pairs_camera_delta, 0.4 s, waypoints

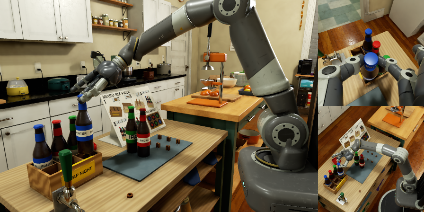R -284 -32 825, -69 70 -17, -43 -21 88, 19, tips 0 -23 175, 30 95 176, 0 20 178, -30 95 176. Base. Camera 475, -1 -97 -23

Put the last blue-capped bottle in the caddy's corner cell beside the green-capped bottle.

position x=+2 y=+35 z=+7 grip=-14 thumb thumb_x=+0 thumb_y=+20 thumb_z=-9 index index_x=+0 index_y=+0 index_z=+0 middle middle_x=+0 middle_y=-32 middle_z=-16 ring ring_x=+0 ring_y=+0 ring_z=+0 | base forward=+0 left=+0 turn_left=+0.0
